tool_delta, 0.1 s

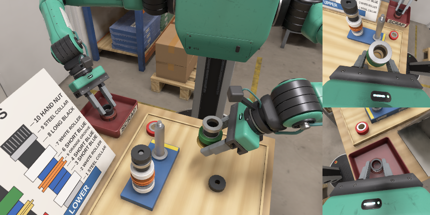R -171 570 597, 53 75 -41, -61 -1 -79, 35. L 114 480 392, -64 74 19, 28 -1 96, 57. Camera 613, 0 69 72, 100 0 0

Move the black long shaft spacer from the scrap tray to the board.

R504499495500500500490 L500500499500500500489
